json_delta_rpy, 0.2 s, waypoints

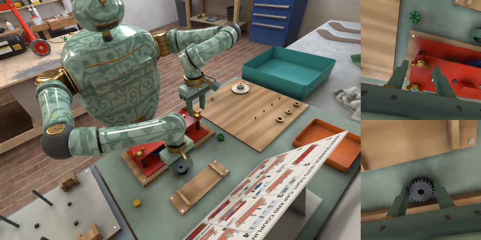R 536 -41 8, 1 0 -100, 0 -100 0, 49. L 443 133 125, 0 0 -100, -1 -100 0, 50. Base. Camera 878 -236 585, -63 41 -66, 63 77 -12

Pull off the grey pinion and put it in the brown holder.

{"right": {"position": {"x": -0.3, "y": -0.4, "z": -0.6}, "rotation": {"roll": 0.1, "pitch": 0.0, "yaw": -0.1}, "grip": 0.54}, "base": {"forward": 0.1, "left": -0.2, "turn_left": 0.0}}
